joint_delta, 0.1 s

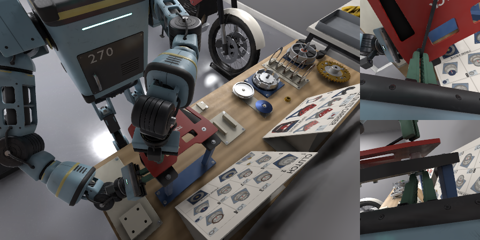R joints 50 35 -66 69 13 60 43, 518 -110 168, 28 86 43, 95 -31 0, 11. L joints 106 -14 -91 43 95 -92 -167, 521 -105 253, 1 -1 -100, 70 72 0, 4. Torso joints 504. Base. Camera 718 -216 771, -42 39 -82, 63 77 5

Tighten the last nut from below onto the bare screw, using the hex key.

R499497501495500506498510 L499500500500500501501496 B500500500
